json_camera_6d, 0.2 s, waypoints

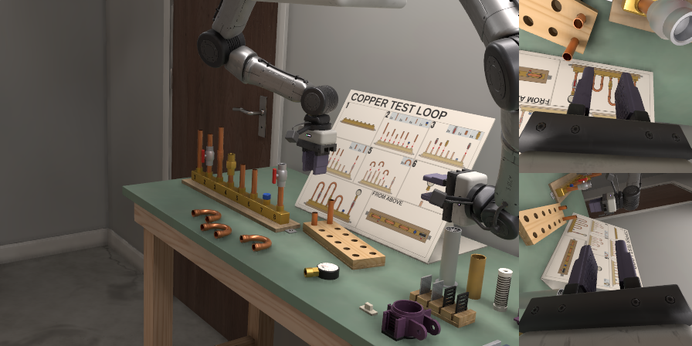R 338 28 1310, -57 -23 79, 4 -97 -26, 27. L 141 -14 1719, -5 96 26, -60 -24 77, 30. Base. Camera 586, 5 -96 -26
{"right": {"position": [0.338, 0.028, 1.310], "rotation": [-0.821, 0.111, -0.561, 0.044, -0.966, -0.255], "gripper": 0.027}, "left": {"position": [0.141, -0.014, 1.719], "rotation": [-0.800, 0.115, -0.589, -0.598, -0.237, 0.765], "gripper": 0.030}, "base": [0.000, 0.000, 0.000]}

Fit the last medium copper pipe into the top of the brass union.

{"right": {"position": [0.338, 0.028, 1.310], "rotation": [-0.821, 0.110, -0.561, 0.044, -0.966, -0.255], "gripper": 0.026}, "left": {"position": [0.172, 0.014, 1.697], "rotation": [-0.798, 0.116, -0.592, -0.601, -0.235, 0.764], "gripper": 0.030}, "base": [0.000, 0.000, 0.000]}
